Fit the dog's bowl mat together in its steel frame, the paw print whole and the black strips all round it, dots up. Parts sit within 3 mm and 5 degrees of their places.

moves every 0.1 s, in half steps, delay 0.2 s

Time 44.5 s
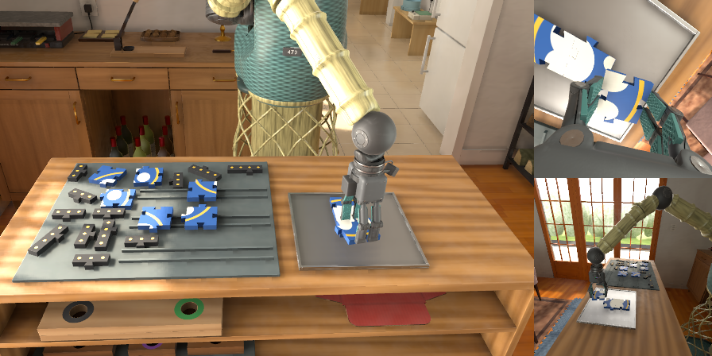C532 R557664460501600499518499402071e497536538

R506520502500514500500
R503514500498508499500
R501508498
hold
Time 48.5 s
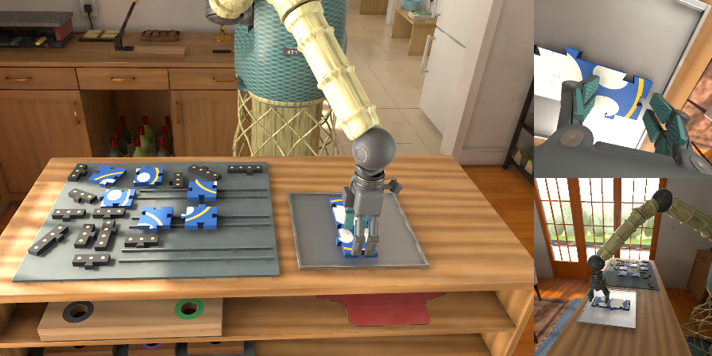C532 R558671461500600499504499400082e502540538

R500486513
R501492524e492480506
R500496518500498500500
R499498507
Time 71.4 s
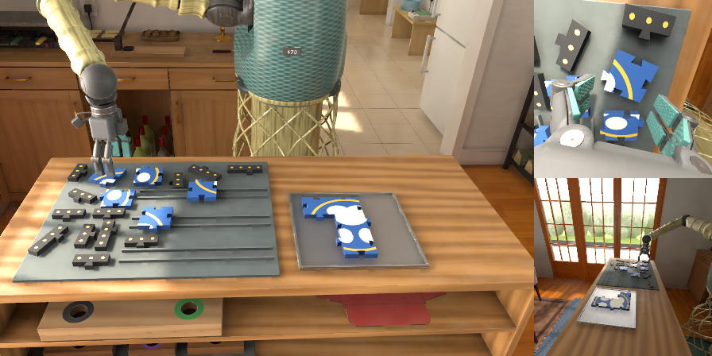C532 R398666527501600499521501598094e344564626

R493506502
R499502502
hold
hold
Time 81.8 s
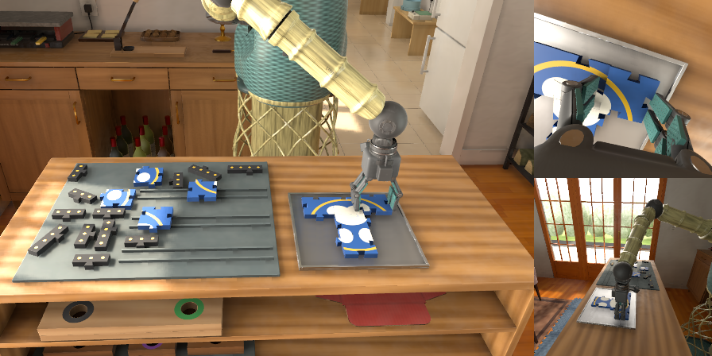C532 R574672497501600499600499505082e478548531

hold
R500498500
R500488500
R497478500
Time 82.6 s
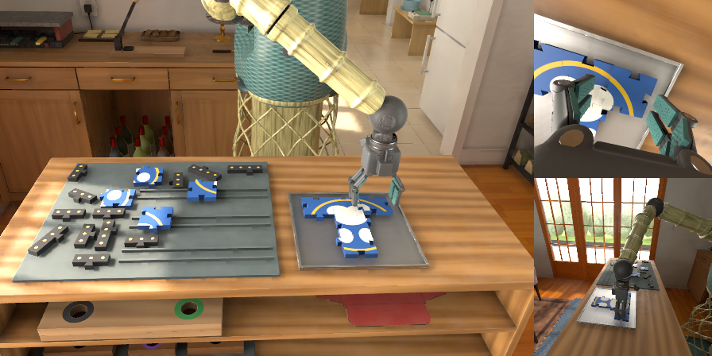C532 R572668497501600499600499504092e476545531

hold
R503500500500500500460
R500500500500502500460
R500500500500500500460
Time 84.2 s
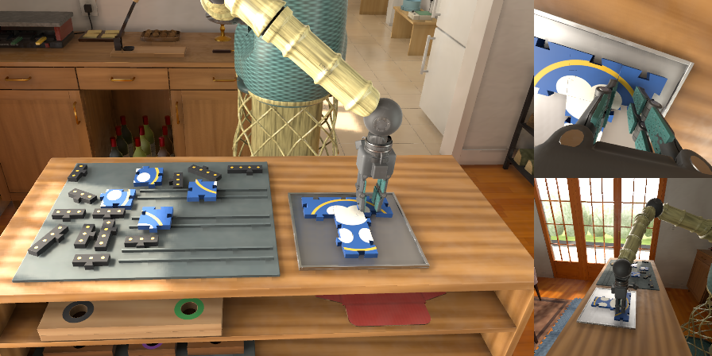C532 R570671496501600499600499504028e475547531

hold
hold
R500504500
R500498500500500500540
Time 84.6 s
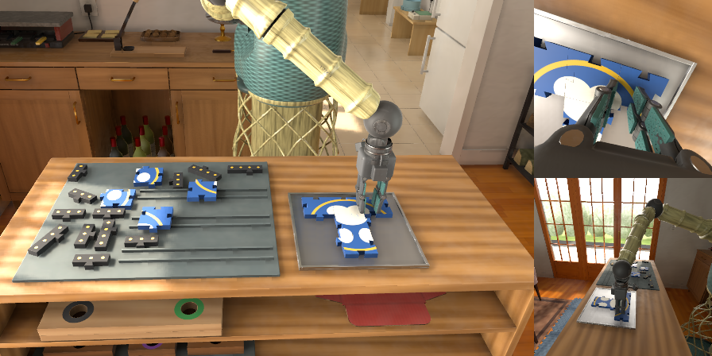C532 R570671496501600499600499504028e476547531

R500490500500500500540
R499480502500500500540e490490502
R496468502498500499536e486484504
R490462502e482474509
R474464506500500500500e471472509
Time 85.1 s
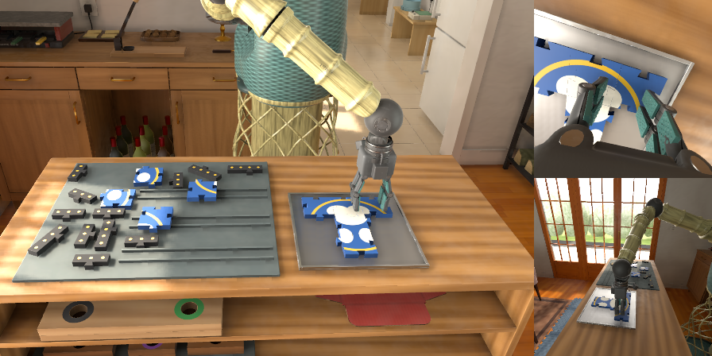C532 R570669496501600499600499504073e474545531

R456470512e455472509
R430478517e437470512
R411486521e423470516
R403494525500498500500e416476518
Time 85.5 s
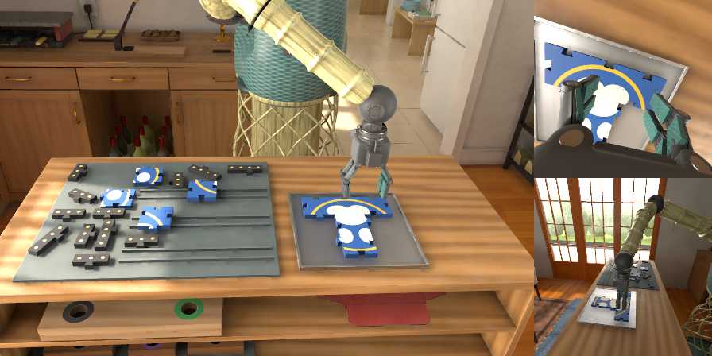C532 R562661497501600498600499504082e464538534

R397498525e414478521
R396500527502498501500e414480524
R397500525e416482525
R397500525e416484528
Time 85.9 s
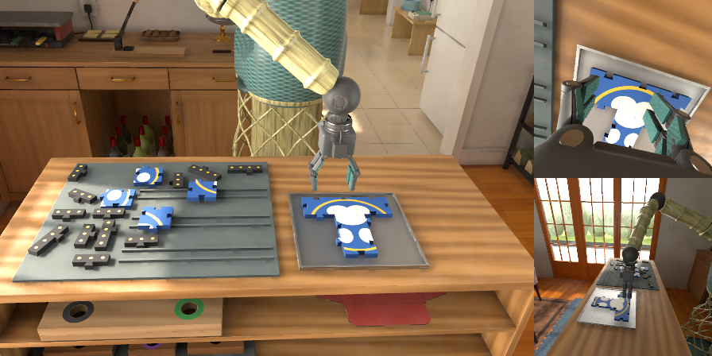C532 R540660503501600498600499505082e445532539

R398500524e417486532
R400500525502498501500e418488535
R399500527e417490539
R397498525e413492544
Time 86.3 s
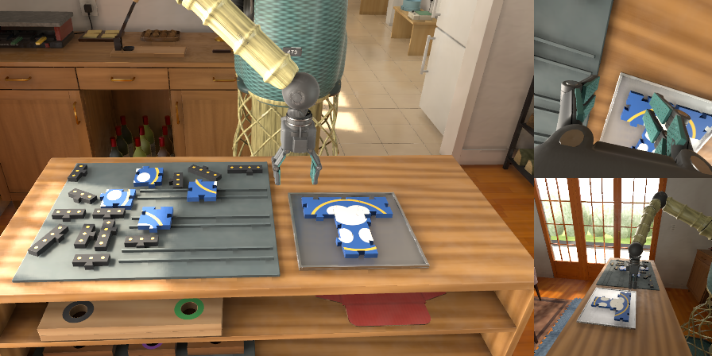C532 R518660508501600498600499506082e426529546

R399500527e416496547
R400500525e419496549
R398500524502498501500e418500554
R398498524e417502558
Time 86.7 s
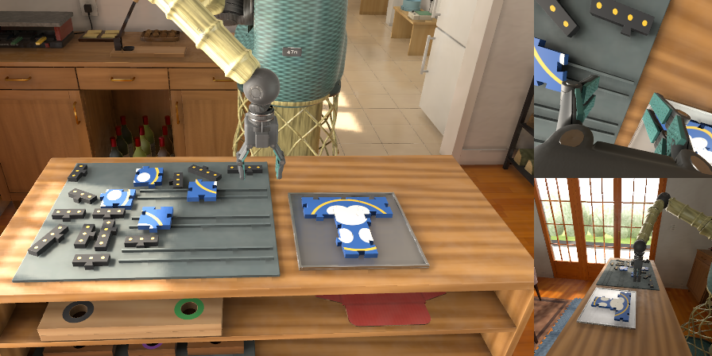C532 R495660514501600498600499507082e407528556

R397500525e418504562
R398500524e420506566
R400500525e422510570
R400500525500498503500e424512574
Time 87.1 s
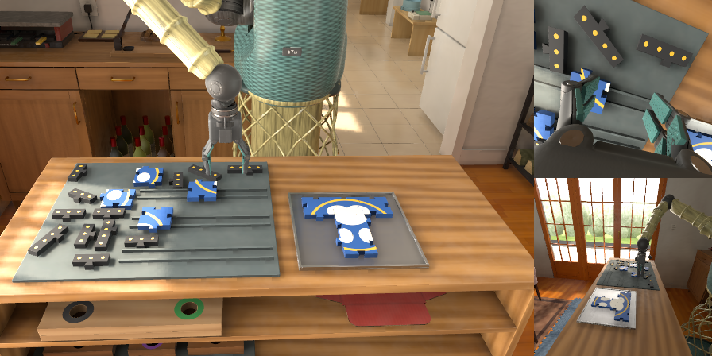C532 R472660519501600499600499508082e388529570

R403500525e424516577
R407500523
R409500520500498500500
R418502519e445522571
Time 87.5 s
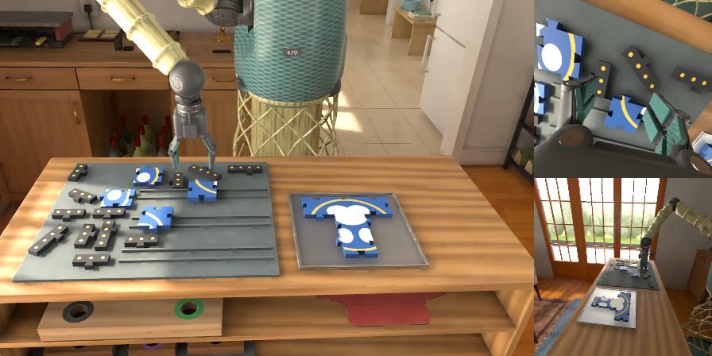C532 R450661525501600499600499509082e371533588

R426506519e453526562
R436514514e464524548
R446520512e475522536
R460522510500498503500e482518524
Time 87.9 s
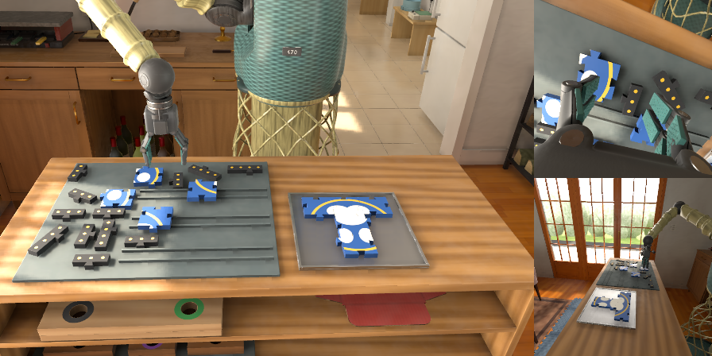C532 R432662529501600498600499510082e360539602

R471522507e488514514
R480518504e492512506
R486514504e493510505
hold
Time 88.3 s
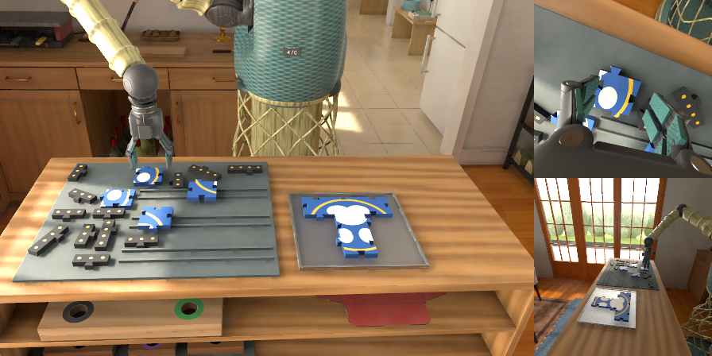C532 R423667531501600499599500510082e356543606

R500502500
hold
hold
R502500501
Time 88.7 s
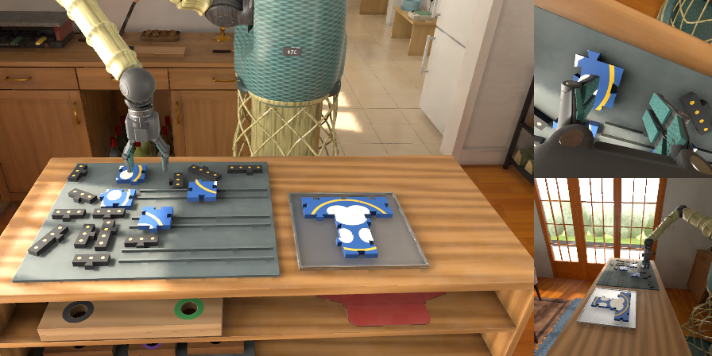C532 R422668531500600499599500510082e356543607

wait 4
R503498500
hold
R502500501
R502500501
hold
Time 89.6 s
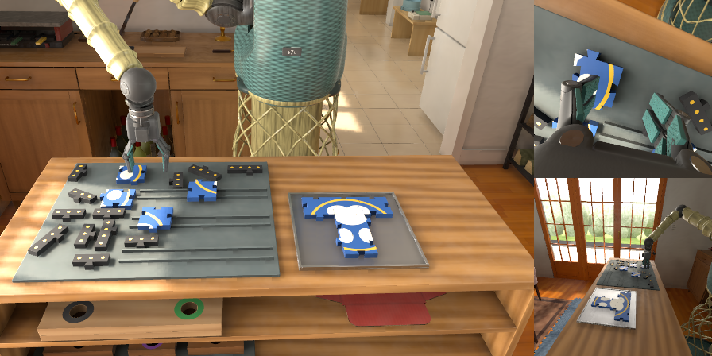C532 R422669531500600499599500510082e356543606

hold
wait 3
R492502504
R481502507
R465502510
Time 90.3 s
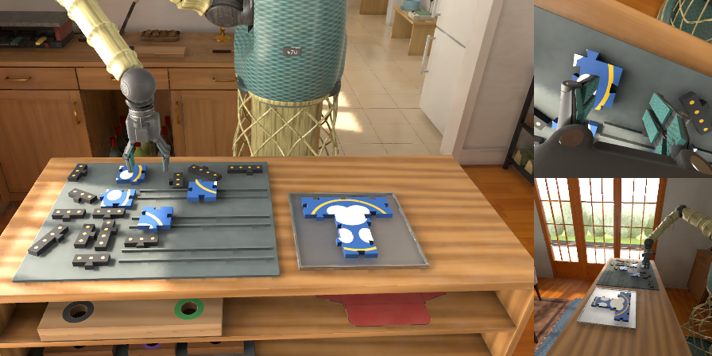C532 R422669531500600499599500511082e356543607

R453500512e474524549
R456498512e475524547
R465496510e483518535
R480496504
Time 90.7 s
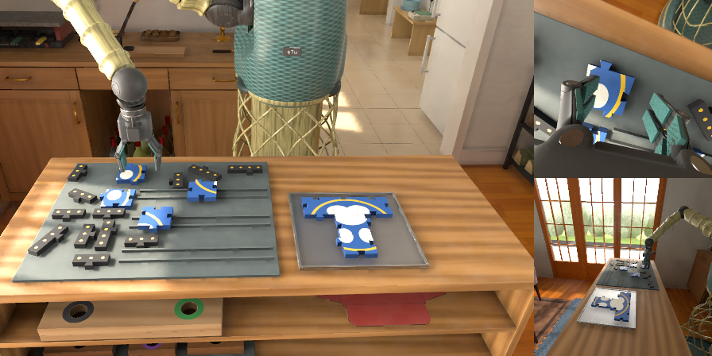C532 R414669534500600499599500510082e351548616

R493498502
hold
R500498500
hold
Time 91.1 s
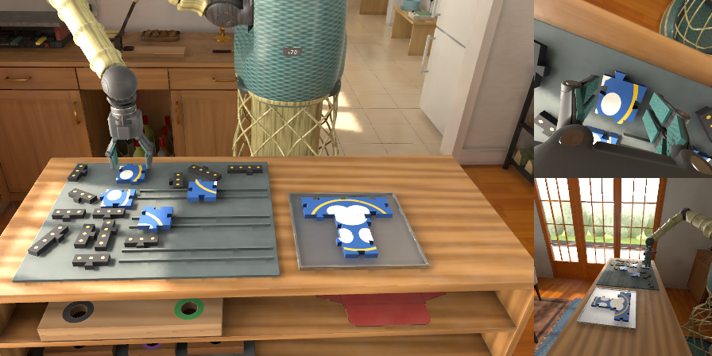C532 R410669535500600499599500510082e349549619

R500500500
R501500498
R501504498
R501510498
R500516500
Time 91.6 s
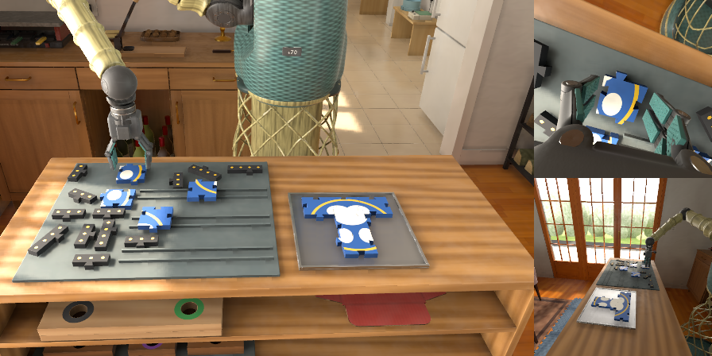C532 R409669535500600499599500510082e349549619

R500518500
R500514500500502500500
R502510501
R502506501
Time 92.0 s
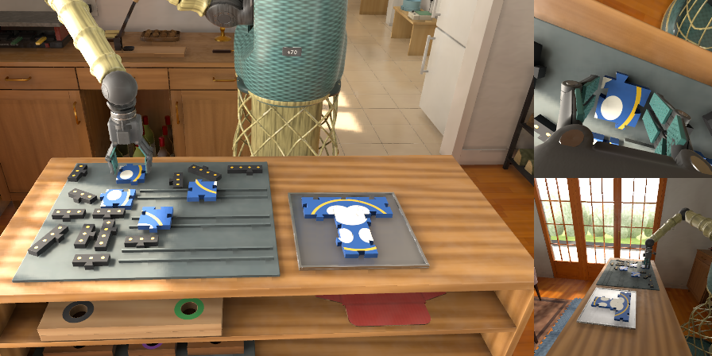C532 R409673534500600499600500510082e350549617

hold
hold
R503500500500500500488
hold
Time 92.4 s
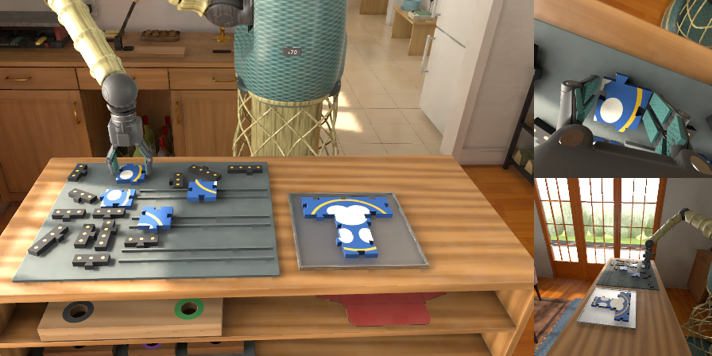C532 R409674534500600499600500510082e350549616

hold
hold
hold
R500498500500500500497
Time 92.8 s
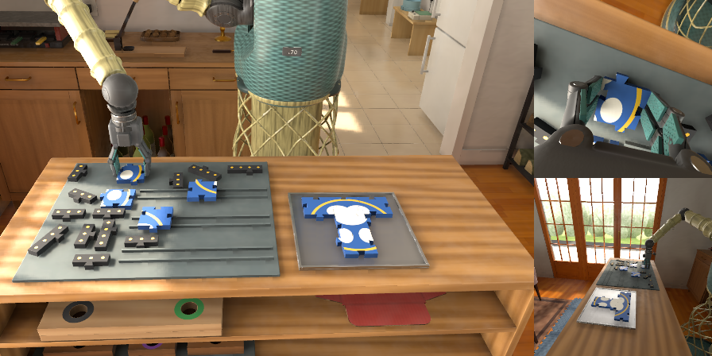C532 R409674534500600499600500510073e350549616

hold
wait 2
R502488501e499500507
R503476500e497498513
R506464500e497494516
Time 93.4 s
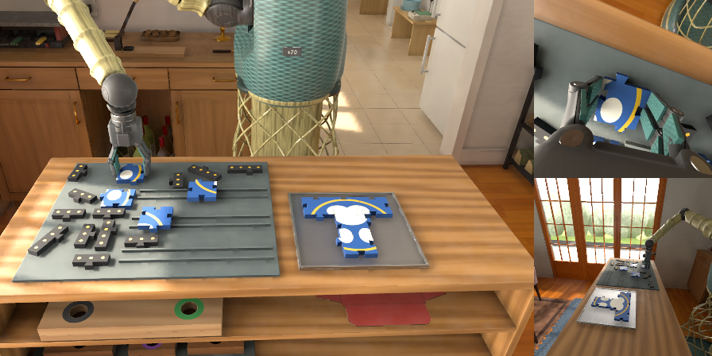C532 R409673534500600499600500510072e350549617

R510456498e501486511
R525458492e511476493
R546464486e523468467
R571476479e536460439
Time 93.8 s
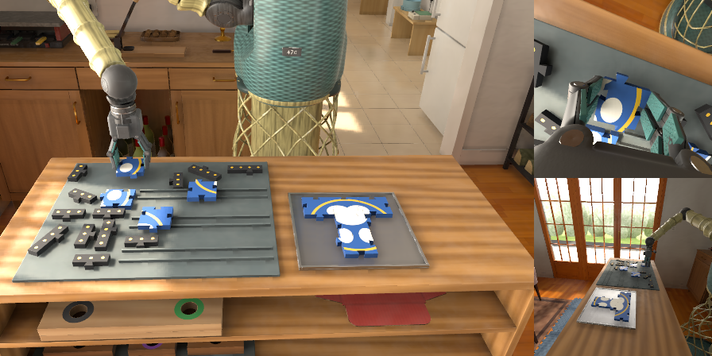C532 R411665534500600498600500510072e350546619

R586484473e549458418
R596492471500502500500e556460409
R601498470500502500500e562466406
R602500469e566472407
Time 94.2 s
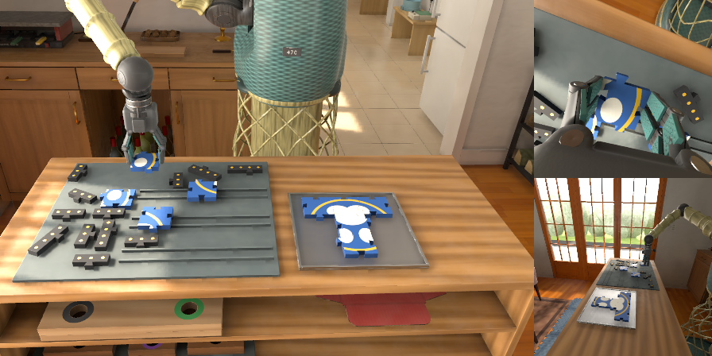C532 R427661529500600499600500509072e361537602

R601498468e568476411
R602498469e570480415
R602500469498502499500e574484419
R601500468e575488424
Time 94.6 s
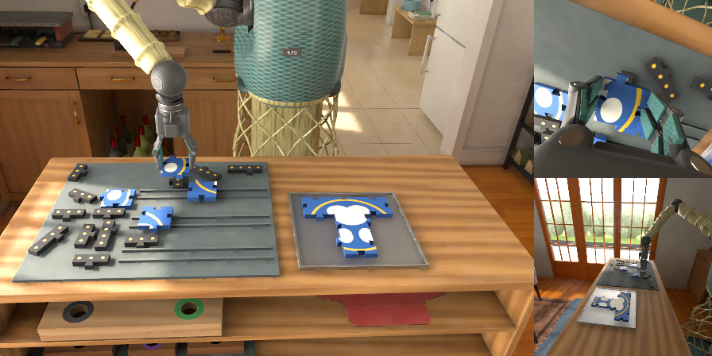C532 R449660522499600499600501509072e376531582

R601498468e576492429
R600498469e578494433
R600500469e578498435
R601500468500502497500e580500440
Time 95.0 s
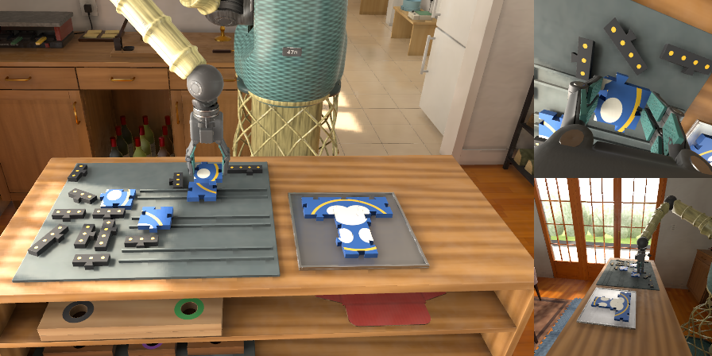C532 R471660516499600499600501508072e394529565

R602498466e582502444
R601498468e581506448
R600500469e581508451
R600500469498502499500e584510453
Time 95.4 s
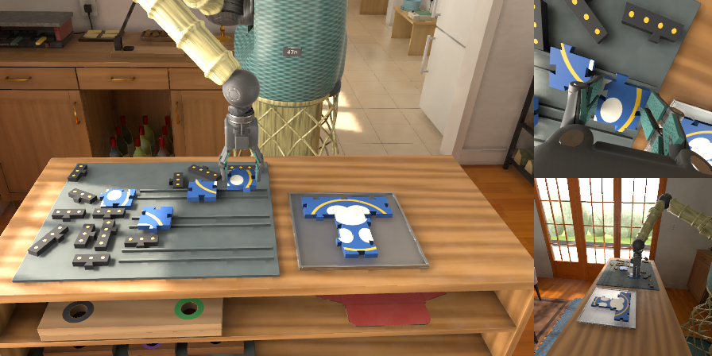C532 R494660509500600499600500507072e412529552

R600498469e582512459
R601500468e583516461
R599498466e582516465
R598498468e583518468
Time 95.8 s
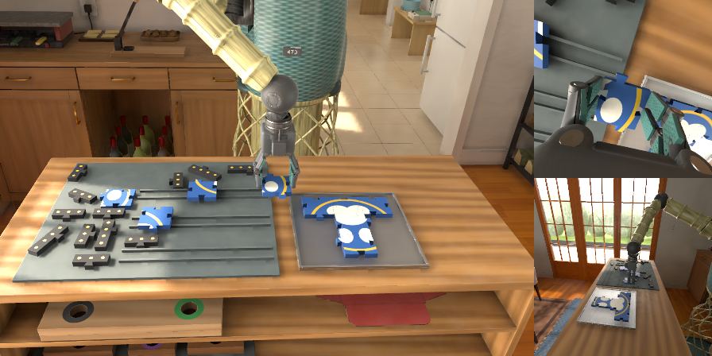C532 R516660502500600499600500506072e431532543

R600500469e583520471
R601500470498502499500e583522473
R600500469e583524476
R597498469e579524481
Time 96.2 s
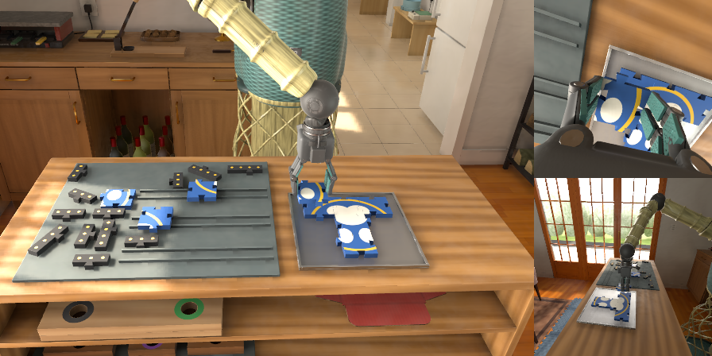C532 R538660495501600500600499506072e450536536

R590500471e575528483
R579502475e568524487
R573508478498502499500e564526489
R564516481e556530490
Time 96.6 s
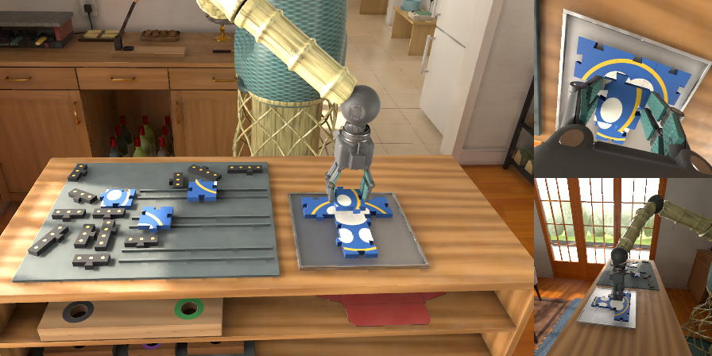C532 R559660488501600500600499505072e467542532

R553524484e547532490
R540528487e541530492
R529526491e531526495
R520522496e522520495
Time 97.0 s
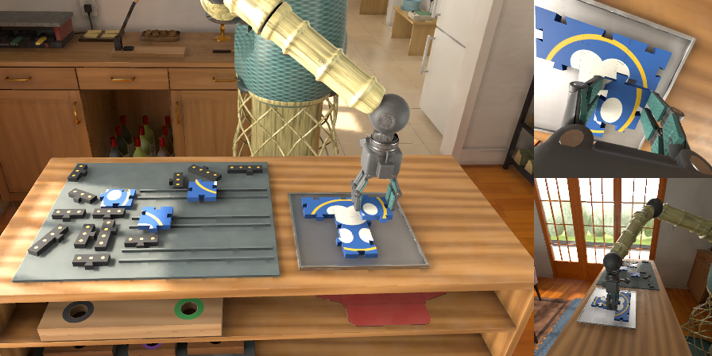C532 R572664484501600499600499504072e478549530

R511514496e513512498
R507508498
R503504500
hold
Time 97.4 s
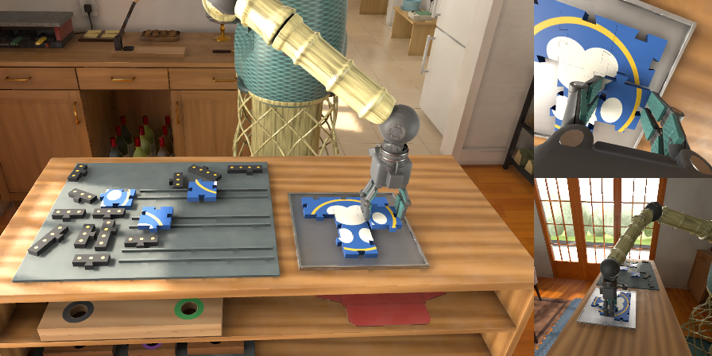C532 R576669483501600499600499504072e482552530

hold
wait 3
R498500499
hold
hold
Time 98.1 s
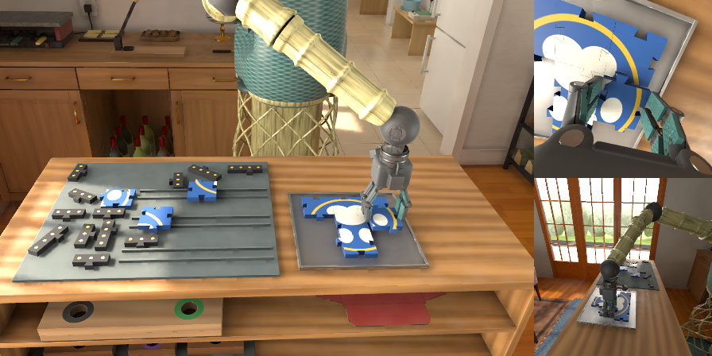C532 R576669483501600499600499504072e482552530

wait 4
R499500502500502500500
R497502500
R497502500
R499504502
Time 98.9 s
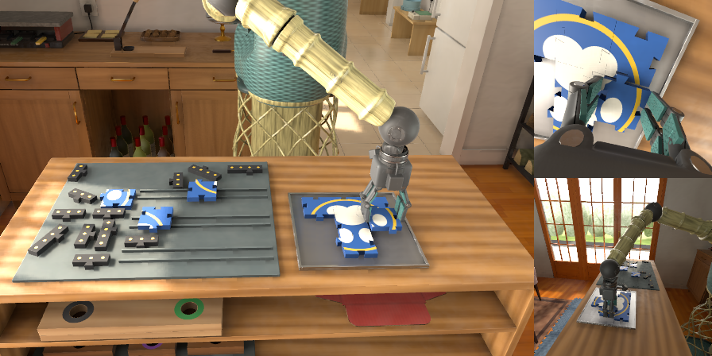C532 R576670483501600499600499503072e481552530

R502506501
R502506501
R500506500
R500506500
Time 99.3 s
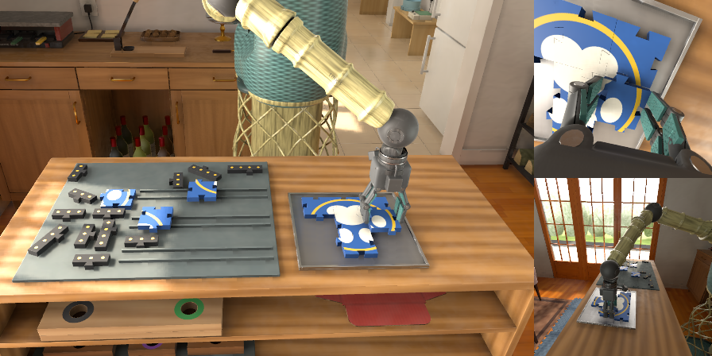C532 R576671483501600499600499503072e482553529

hold
hold
hold
hold
hold
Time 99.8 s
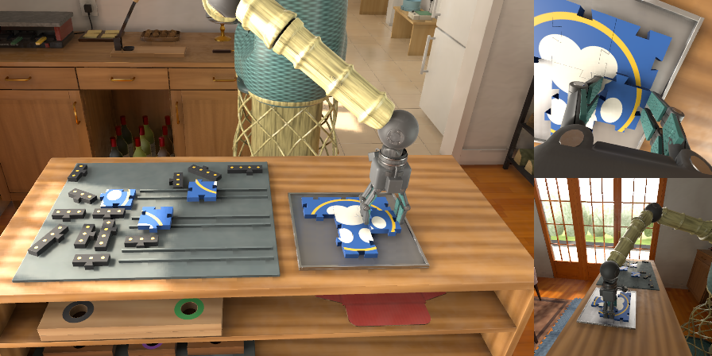C532 R576671483501600499600499503072e482553529

R500500500
R500496500
R500492500
R500490500
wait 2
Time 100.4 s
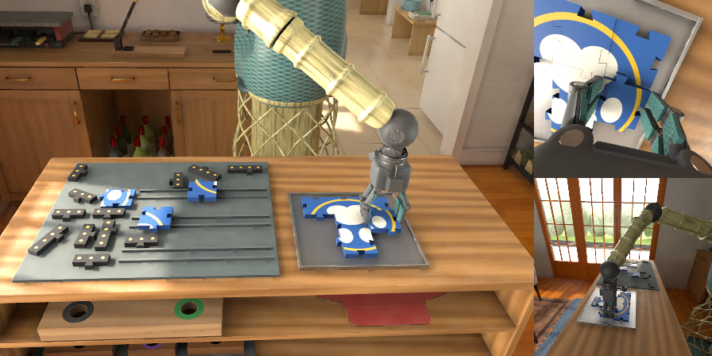C532 R576670483501600499600499503072e482553530

R500502500
R500506500
R500508500
R500506500
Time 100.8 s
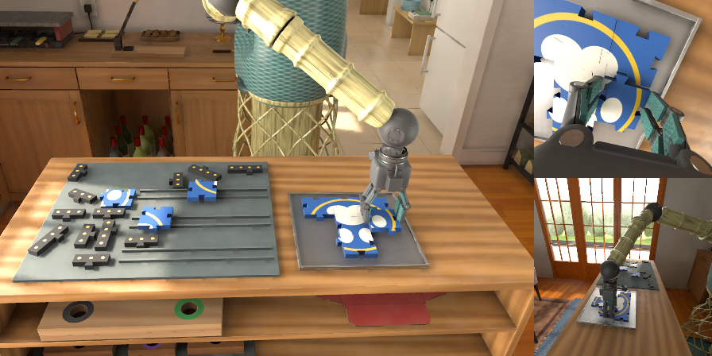C532 R576671483501600499600499503072e482553529

hold
hold
R500504500
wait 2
R500500500
R500496500
R500492500
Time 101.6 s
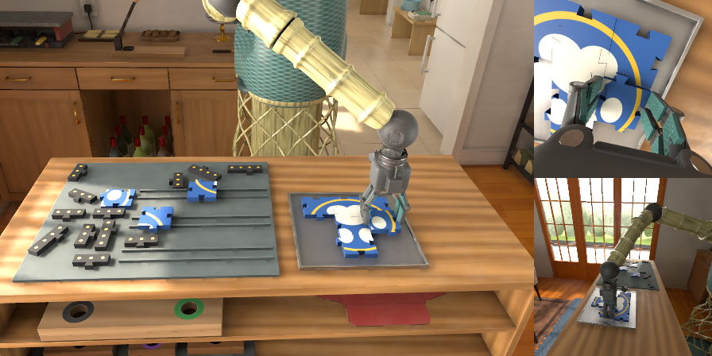C532 R576671483501600499600499503072e482553529

R500490500e491502498
Re491504498
R500500500
R500504500
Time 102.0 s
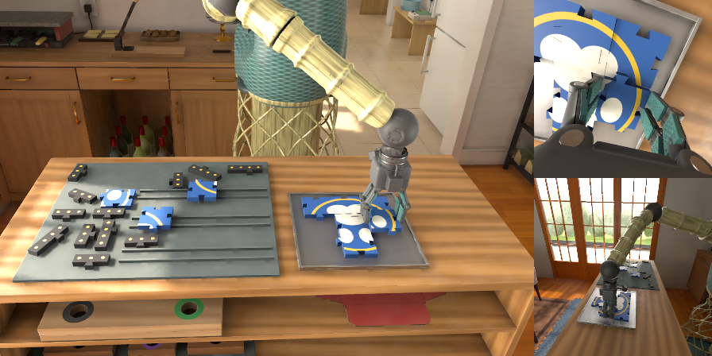C532 R576670483501600499600499503072e481553529

R500506500
R500506500
R500506500
R500506500
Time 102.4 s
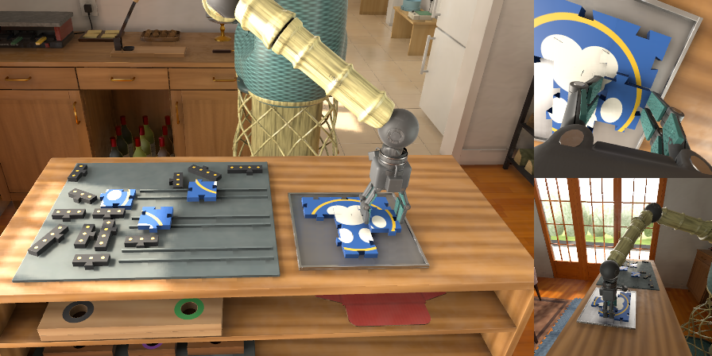C532 R576671483501600499600499503072e481554529

hold
hold
hold
hold
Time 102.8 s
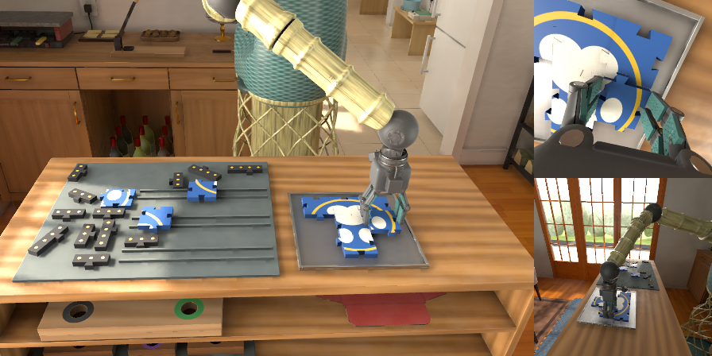C532 R576671483501600499600499503072e482554529

R500500500
R500498500500500500509
hold
hold
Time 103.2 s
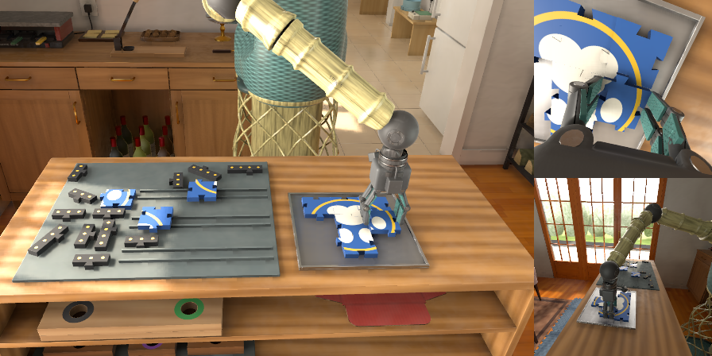C532 R576671483501600499600499503073e482554529

hold
R500498500
R500488500
R499478502
R486478507
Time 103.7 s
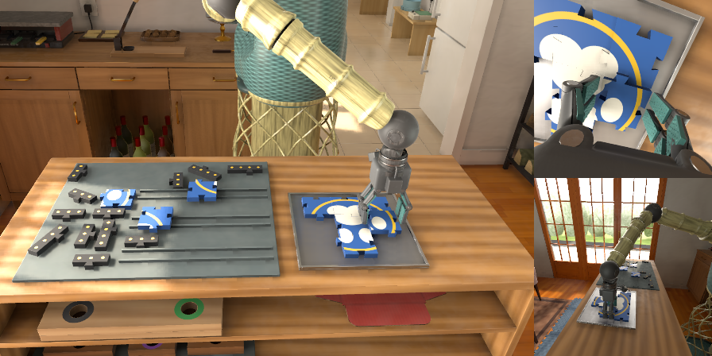C532 R576671483501600499600499503081e481553529

R474488512
R479496509
hold
hold
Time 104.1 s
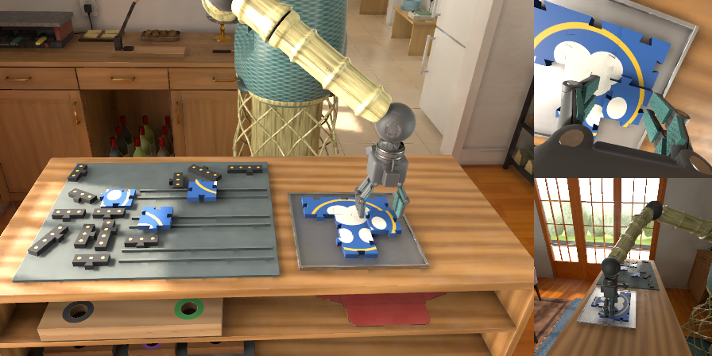C532 R572667484501600499600499503081e478549530

R502500501500500500460
R500500500500500500460
R500500500500500500460
R500500500500500500467
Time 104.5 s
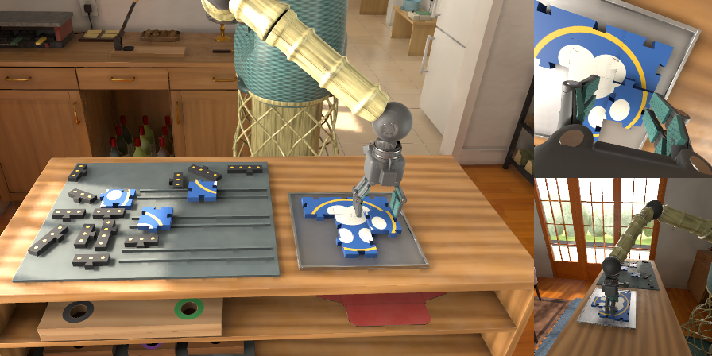C532 R572667484501600499600499503072e478549530

hold
hold
R499500502
R495502503
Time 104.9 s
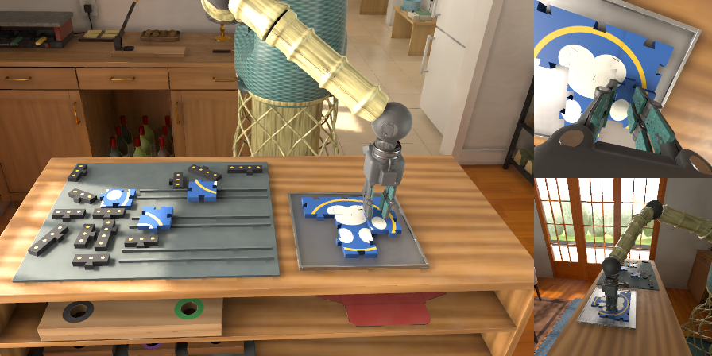C532 R572667484501600499600499503028e478549530

R489506504
R492510504e491506498
R497514500e498512496
R500518500e503512497
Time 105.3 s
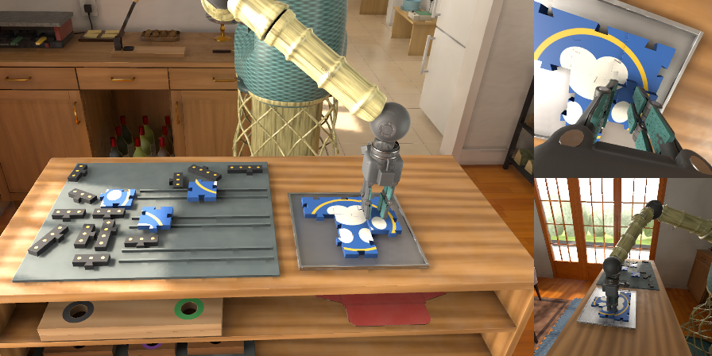C532 R570668485501600499600499503028e476549530

R502522501e505512497
R502520501e505512497
R500516500
R500514500
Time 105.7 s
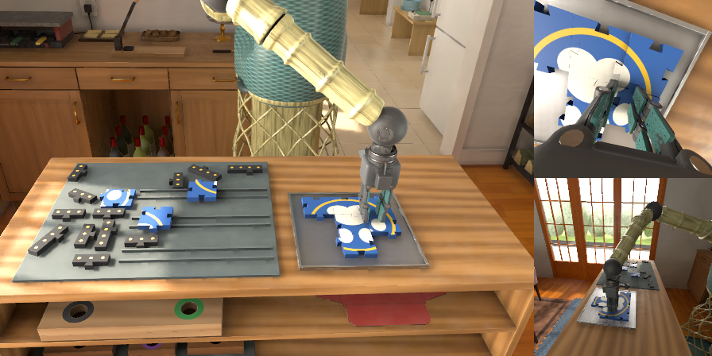C532 R570671485501600499600499503029e477551529

hold
hold
R500506500
R500500500499500502537
R500496500
